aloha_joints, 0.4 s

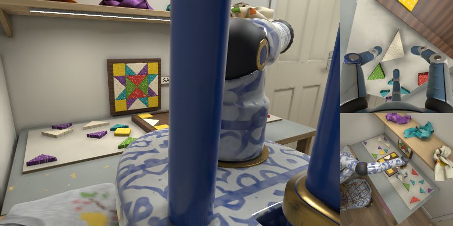R joints 68 83 75 65 -77 80 -9, 533 -362 59, 0 0 -100, 100 7 0, 72, tips 0 -44 147, 39 22 147, -38 22 147. Torso joints 544. Base. Camera -238 275 339, 84 -45 -29, -47 -88 2
[1.193, 1.442, 1.315, 1.141, -1.342, 1.391, -0.158, 0.51, 0.000, -0.044, 0.147, 0.039, 0.022, 0.147, -0.038, 0.022, 0.147, 0.544, 0.000, 0.000, 0.000]

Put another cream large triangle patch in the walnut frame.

[1.184, 1.477, 1.279, 1.132, -1.355, 1.346, -0.157, 0.42, 0.000, -0.037, 0.147, 0.033, 0.019, 0.147, -0.031, 0.018, 0.147, 0.544, 0.000, 0.000, 0.000]
